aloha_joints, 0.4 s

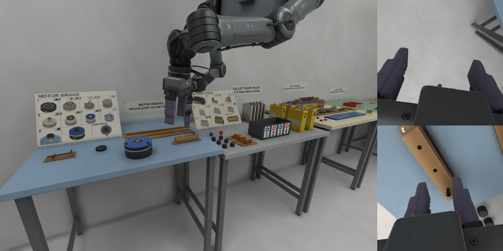R joints -29 1 -8 110 23 -81 32, 254 -225 940, 1 0 -100, -74 -67 0, 32. L joints 52 -6 -26 38 -76 -67 28, 587 6 1095, 3 -12 -99, -94 -34 1, 82. Torso joints 701. Base. Camera 984 382 1238, -74 -60 -31, -63 78 0
[0.912, -0.105, -0.458, 0.666, -1.330, -1.161, 0.482, 0.87, -0.497, 0.011, -0.148, 1.923, 0.409, -1.410, 0.565, 0.34, 0.701, 0.000, 0.000, 0.000]

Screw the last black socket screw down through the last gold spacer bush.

[0.912, -0.105, -0.457, 0.669, -1.333, -1.163, 0.485, 0.87, -0.572, 0.064, -0.226, 1.935, 0.317, -1.351, 0.622, 0.34, 0.701, 0.000, 0.000, 0.000]
